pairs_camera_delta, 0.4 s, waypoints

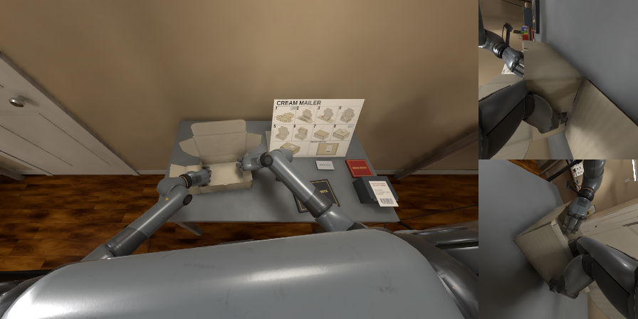R 41 36 809, -13 9 99, -99 9 -14, 32, tips 17 26 123, 26 75 124, 6 75 124, -15 71 121. L -179 71 807, -11 -24 96, -99 8 -9, 0, tips 17 -37 123, 24 -51 125, 6 -50 123, -13 -48 120. Base. Head -6 58. Camera 1524, 0 -53 -85

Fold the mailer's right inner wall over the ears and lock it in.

R: position x=+5 y=-1 z=+3 rotation rx=+0.0 ry=-1.2 rz=+0.1 grip=-23 thumb thumb_x=+1 thumb_y=+10 thumb_z=-2 index index_x=-1 index_y=-11 index_z=-1 middle middle_x=+0 middle_y=-6 middle_z=+0 ring ring_x=+0 ring_y=-4 ring_z=+0 | L: position x=-2 y=+5 z=+5 rotation rx=+1.0 ry=+0.6 rz=+0.4 grip=+1 thumb thumb_x=+4 thumb_y=-27 thumb_z=-12 index index_x=-1 index_y=+16 index_z=-8 middle middle_x=+0 middle_y=+4 middle_z=-2 ring ring_x=+0 ring_y=+5 ring_z=-3 | base forward=+0 left=+0 turn_left=+0.0 | head pan=+0.3 tilt=-0.1
